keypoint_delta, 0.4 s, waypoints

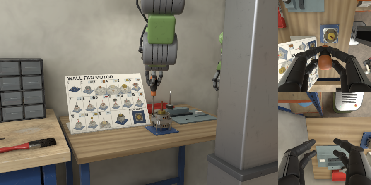R 449 218 1279, 0 100 0, -91 0 -41, 48, tips 19 -32 146, 18 32 147, -18 32 147, -18 -32 147. L 74 186 1224, 0 100 0, 38 0 -93, 7, tips 18 13 146, 18 -11 146, -18 -10 146, -18 12 146. Base. Camera 423, 0 19 98, 100 -1 0

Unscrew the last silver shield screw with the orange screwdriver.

R499500500505500502497500498i500500501m500499500r500500500 L500492500492500505508500495t499491496i502517492m502517492r502479490 B500500500
